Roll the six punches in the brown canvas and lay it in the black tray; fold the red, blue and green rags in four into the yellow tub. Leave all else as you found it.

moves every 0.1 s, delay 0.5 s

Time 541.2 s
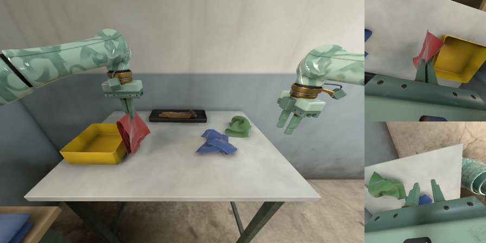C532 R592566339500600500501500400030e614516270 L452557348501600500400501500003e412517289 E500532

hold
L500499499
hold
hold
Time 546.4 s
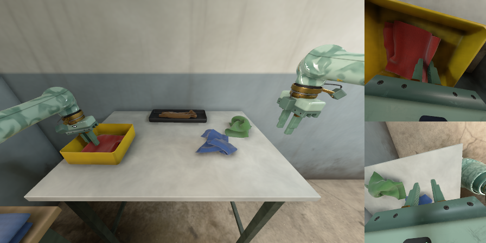C532 R592566339500600500501500400030e614516270 L402595353521598501402521499013e387545280 E500532

L500500500500501501494
hold
L499500499500500503506
L497499499500500505514
L497497500500500506500
L497494500500501506500
L498489499500501506500
L499484499500500506500
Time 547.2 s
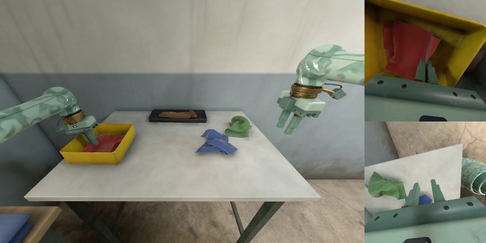C532 R592566339500600500501500400030e614516270 L402595353520598500402520500003e387545280 E500532

L503482499500500505500
L506482500500500504503
L507483500500500503500
L508483499500500503500
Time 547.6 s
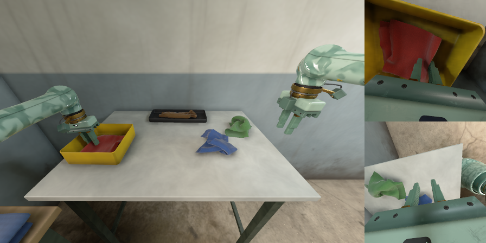C532 R592566339500600500501500400030e614516270 L401594353512599500401512500017e388543280 E500532

L510484499500500503500
L512485499500500502494
L513488499
L514490500500500500495
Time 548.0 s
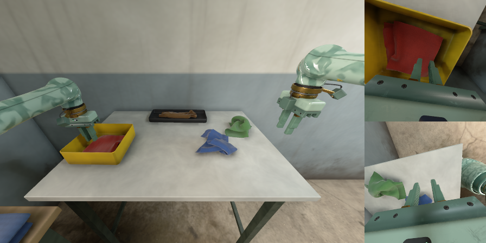C532 R592566339500600500501500400030e614516270 L402587353504600500400504501020e389539281 E500532

L515491500
L513492499
L509494499
L506496499
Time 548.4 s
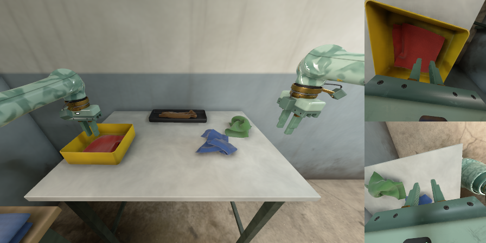C532 R592566339500600500501500400030e614516270 L406581353500600500400500500016e390536282 E500532

hold
L501499500500500500503
hold
L500499499500500500496
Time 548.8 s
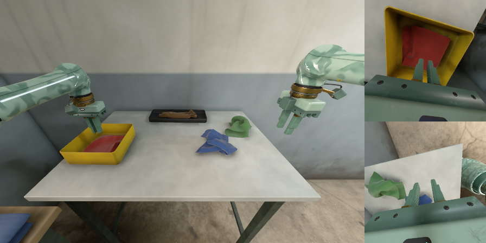C532 R592566339500600500501500400030e614516270 L412577353500600500400500500011e392533283 E500532

hold
hold
hold
L500503498
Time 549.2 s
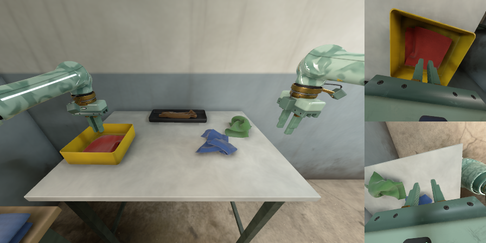C532 R592566339500600500501500400030e614516270 L413576353500600500400500500014e393533284 E500532

L500506495
L500510492500500500503
L501513489500500500496
L501517487
L501520486499500500495
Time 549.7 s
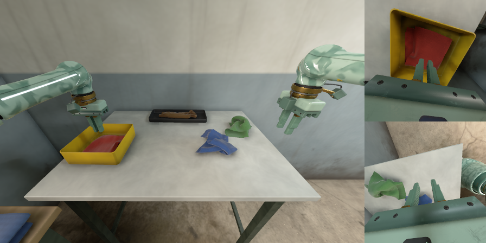C532 R592566339500600500501500400030e614516270 L413576353500600500400500500010e393533284 E500532

L501522487
L501522489500499500500
L500521493
L500518497
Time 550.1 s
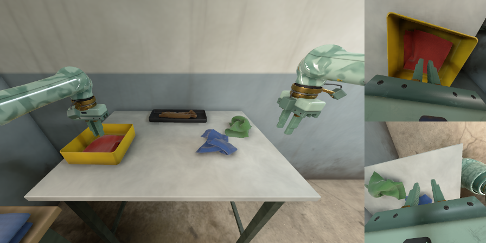C532 R592566339500600500501500400030e614516270 L413580350500600500400500500002e390535281 E500532

L500513499
L500509500
hold
L500501499
